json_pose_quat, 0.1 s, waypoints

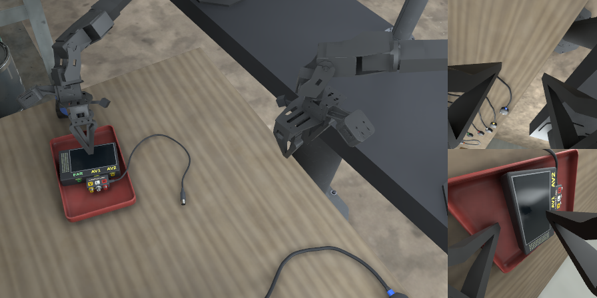R 656 -155 35, 22 53 -82, 24 78 57, 66. L 362 163 150, 9 6 -99, -99 -8 -9, 58. Camera 827 459 827, -41 -44 -80, -79 61 6
{"right": {"position": [0.656, -0.155, 0.035], "rotation": [0.068, 0.150, 0.942, 0.293], "gripper": 0.066}, "left": {"position": [0.362, 0.163, 0.150], "rotation": [0.052, -0.734, 0.677, -0.011], "gripper": 0.058}}

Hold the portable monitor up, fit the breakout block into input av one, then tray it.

{"right": {"position": [0.655, -0.156, 0.036], "rotation": [0.070, 0.149, 0.941, 0.297]}, "left": {"position": [0.362, 0.163, 0.149], "rotation": [0.053, -0.738, 0.673, -0.006]}}
